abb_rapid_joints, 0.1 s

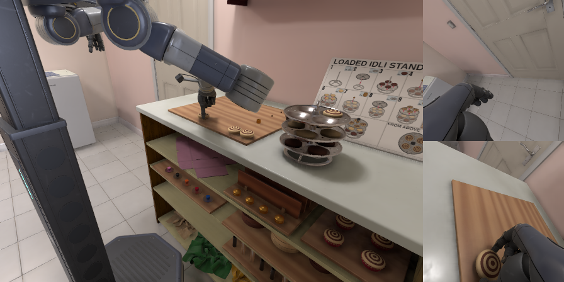R joints 52 62 -99 106 48 -55 20, 461 -86 916, 0 0 -100, 77 64 0, 29, tips 15 16 124, 15 76 125, 7 44 71, -10 40 63, -21 39 57. L joints -1 103 71 111 -73 -93 -72, 335 505 1167, 0 0 -100, -79 -61 0, 96, tips 15 12 123, 21 -106 124, 4 -106 125, -13 -107 122, -28 -104 102. Torso joints 632. Base. Camera -237 -687 1230, 70 56 -44, 62 -78 -1
T_ROB_R: MoveAbsJ [51.6,61.5,-98.5,105.9,48.4,-55.0,20.3], vmax, fine, tool0;
T_ROB_R: g_MoveTo 29.1;
T_ROB_R: Set_thumb [15.2,15.9,124.0];
T_ROB_R: Set_index [15.2,76.3,125.3];
T_ROB_R: Set_middle [6.5,43.7,71.5];
T_ROB_R: Set_ring [-10.0,39.9,63.4];
T_ROB_R: Set_little [-21.4,39.3,56.6];
T_ROB_L: MoveAbsJ [-0.7,103.1,70.5,111.1,-73.5,-92.6,-71.9], vmax, fine, tool0;
T_ROB_L: g_MoveTo 96.0;
T_ROB_L: Set_thumb [15.1,12.0,123.1];
T_ROB_L: Set_index [21.1,-105.7,124.2];
T_ROB_L: Set_middle [4.0,-106.2,125.3];
T_ROB_L: Set_ring [-12.5,-106.9,121.5];
T_ROB_L: Set_little [-28.1,-104.4,102.2];
Set_torso [632.3];
Set_base [0.0,0.0,0.0];

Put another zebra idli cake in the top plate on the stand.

T_ROB_R: MoveAbsJ [51.3,65.0,-96.0,108.0,51.9,-57.2,21.2], vmax, fine, tool0;
T_ROB_R: g_MoveTo 14.1;
T_ROB_R: Set_thumb [15.2,21.8,123.4];
T_ROB_R: Set_index [15.3,70.8,124.7];
T_ROB_R: Set_middle [6.6,43.7,68.4];
T_ROB_R: Set_ring [-10.0,39.9,61.4];
T_ROB_R: Set_little [-20.4,39.3,55.0];
T_ROB_L: MoveAbsJ [-0.7,103.0,70.6,111.1,-73.4,-92.5,-72.0], vmax, fine, tool0;
Set_torso [633.1];
Set_base [0.0,0.1,0.0];
